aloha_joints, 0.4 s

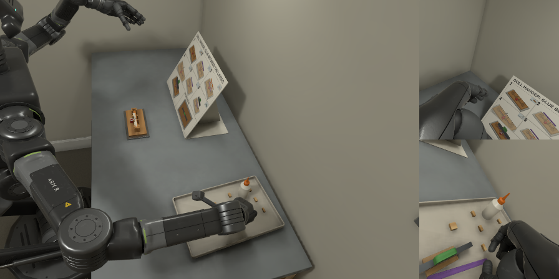R joints 88 83 -85 70 117 -54 -45, 499 -578 41, 0 0 -100, 92 38 0, 6, tips 17 32 106, 18 62 108, 6 44 74, -10 40 66, -22 39 60. L joints 80 55 -31 120 59 -90 106, 542 227 330, 46 -64 -61, -78 -63 7, 96, tips 15 12 123, 21 -106 124, 4 -106 125, -13 -107 122, -28 -104 102. Torso joints 179. Base. Camera 151 -847 818, 44 55 -71, 84 -54 9
[1.393, 0.960, -0.541, 2.099, 1.027, -1.562, 1.852, 1.00, 0.015, 0.012, 0.123, 0.021, -0.106, 0.124, 0.004, -0.106, 0.125, -0.013, -0.107, 0.122, -0.028, -0.104, 0.102, 1.528, 1.441, -1.492, 1.221, 2.040, -0.937, -0.792, 0.06, 0.017, 0.032, 0.106, 0.018, 0.062, 0.108, 0.006, 0.044, 0.074, -0.010, 0.040, 0.066, -0.022, 0.039, 0.060, 0.179, 0.000, 0.000, 0.000]

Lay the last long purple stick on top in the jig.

[1.393, 0.961, -0.540, 2.100, 1.028, -1.562, 1.853, 1.00, 0.015, 0.012, 0.123, 0.021, -0.106, 0.124, 0.004, -0.106, 0.125, -0.013, -0.107, 0.122, -0.028, -0.104, 0.102, 1.512, 1.327, -1.458, 0.988, 2.189, -1.174, -1.218, 0.06, 0.017, 0.032, 0.106, 0.018, 0.062, 0.108, 0.006, 0.044, 0.074, -0.010, 0.040, 0.067, -0.021, 0.038, 0.060, 0.179, 0.000, 0.000, 0.000]
